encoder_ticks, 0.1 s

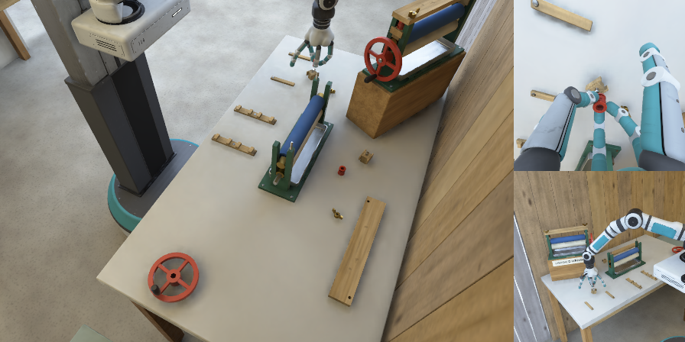R joints -38 62 72 0 46 73, 573 406 83, 1 0 -100, 83 -56 1, 17, tips 0 -15 146, 92 -30 144, 10 14 146, -10 13 146, -88 -29 145. Torso joints 790. Base. Camera 890 -725 928, -27 53 -80, 89 45 0
1611,2755,2863,2044,2567,2879,17,0,-15,146,92,-30,144,10,14,146,-10,13,146,-88,-29,145,790,0,0,2048

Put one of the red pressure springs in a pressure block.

1609,2759,2866,2045,2567,2895,2,0,-5,140,91,-30,145,5,7,141,-4,7,142,-89,-28,145,790,0,0,2048
